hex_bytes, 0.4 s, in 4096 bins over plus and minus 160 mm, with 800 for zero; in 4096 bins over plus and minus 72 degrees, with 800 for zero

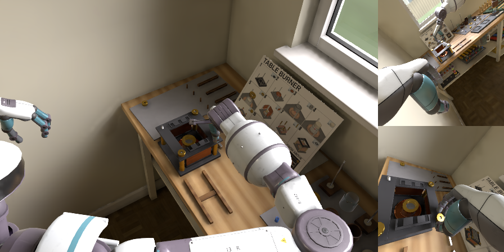R 99 962 813, 1 100 0, 10 0 100, 26, tips 21 35 153, 34 81 154, 9 81 154. L -521 845 712, 1 100 1, -93 1 -36, 58, tips 21 -19 153, 30 -97 154, 6 -97 155. Base. Camera 1100, 0 75 66, 100 0 0

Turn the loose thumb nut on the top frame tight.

7F680B8027FC7FA4F0C417FD7F37FF80080C80080080C80080080080080080080083D800800800800800800800800800800800800
